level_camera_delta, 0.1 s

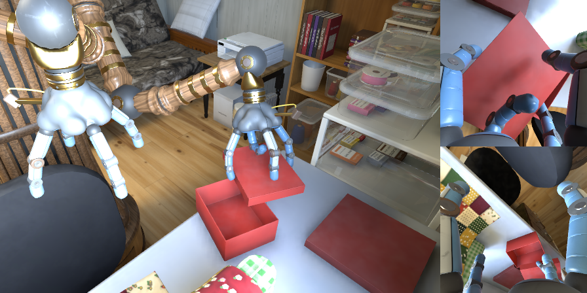R -257 412 479, 0 100 0, 70 0 71, 195, tips 0 -110 179, 109 0 179, 0 109 179, -109 0 179. L 124 553 639, 14 91 -40, 28 -42 -86, 33, tips 0 79 178, 88 0 183, 0 26 113, -88 0 183. Camera 704, 1 61 80, 100 -2 0

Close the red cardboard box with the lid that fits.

R500500500500500500500 L464502463499491500499i497500500m500500500r503500500
